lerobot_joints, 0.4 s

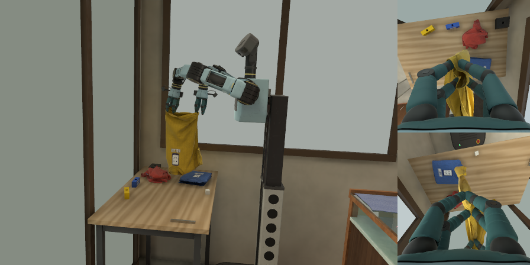R joints 123 45 -102 133 110 -83 4, 333 -111 1278, 9 0 -100, 15 99 1, 0, tips 19 -2 131, 19 7 133, -19 21 132, -19 6 127. L joints 110 -6 -100 65 -76 80 -29, 508 -107 1279, 20 -7 -98, -15 -99 4, 0, tips 19 -3 129, 19 -18 132, -19 -8 132, -19 7 128. Torso joints 921. Base. Camera 163 1735 1450, 9 -98 -16, -99 -10 4
{"right_j1.pos": 123.2, "right_j2.pos": 44.5, "right_j3.pos": -102.0, "right_j4.pos": 133.0, "right_j5.pos": 109.7, "right_j6.pos": -82.9, "right_j7.pos": 3.7, "right_grip.pos": 0, "right_thumb_x.pos": 18.7, "right_thumb_y.pos": -1.7, "right_thumb_z.pos": 131.2, "right_index_x.pos": 18.6, "right_index_y.pos": 7.3, "right_index_z.pos": 132.6, "right_middle_x.pos": -18.6, "right_middle_y.pos": 20.7, "right_middle_z.pos": 131.9, "right_ring_x.pos": -18.6, "right_ring_y.pos": 6.0, "right_ring_z.pos": 127.2, "left_j1.pos": 110.1, "left_j2.pos": -5.5, "left_j3.pos": -100.5, "left_j4.pos": 65.4, "left_j5.pos": -76.2, "left_j6.pos": 79.9, "left_j7.pos": -28.9, "left_grip.pos": 0, "left_thumb_x.pos": 18.9, "left_thumb_y.pos": -3.4, "left_thumb_z.pos": 128.7, "left_index_x.pos": 18.6, "left_index_y.pos": -18.1, "left_index_z.pos": 131.8, "left_middle_x.pos": -18.6, "left_middle_y.pos": -7.6, "left_middle_z.pos": 131.6, "left_ring_x.pos": -18.6, "left_ring_y.pos": 7.3, "left_ring_z.pos": 127.6, "t1.pos": 921.3, "forward.pos": 0.0, "left.pos": 0.0, "turn_left.pos": 0.0}

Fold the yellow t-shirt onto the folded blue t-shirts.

{"right_j1.pos": 122.6, "right_j2.pos": 44.5, "right_j3.pos": -102.7, "right_j4.pos": 133.3, "right_j5.pos": 108.6, "right_j6.pos": -82.3, "right_j7.pos": 4.0, "right_grip.pos": 0, "right_thumb_x.pos": 18.9, "right_thumb_y.pos": 24.8, "right_thumb_z.pos": 113.2, "right_index_x.pos": 18.6, "right_index_y.pos": -31.5, "right_index_z.pos": 102.0, "right_middle_x.pos": -18.6, "right_middle_y.pos": -20.5, "right_middle_z.pos": 107.1, "right_ring_x.pos": -18.6, "right_ring_y.pos": 32.7, "right_ring_z.pos": 104.5, "left_j1.pos": 109.6, "left_j2.pos": -5.7, "left_j3.pos": -101.1, "left_j4.pos": 65.5, "left_j5.pos": -76.4, "left_j6.pos": 79.1, "left_j7.pos": -28.7, "left_grip.pos": 0, "left_thumb_x.pos": 19.0, "left_thumb_y.pos": -23.7, "left_thumb_z.pos": 114.3, "left_index_x.pos": 18.6, "left_index_y.pos": 22.8, "left_index_z.pos": 105.7, "left_middle_x.pos": -18.6, "left_middle_y.pos": 29.0, "left_middle_z.pos": 103.7, "left_ring_x.pos": -18.6, "left_ring_y.pos": -21.1, "left_ring_z.pos": 108.5, "t1.pos": 941.2, "forward.pos": 0.0, "left.pos": -0.1, "turn_left.pos": 0.0}
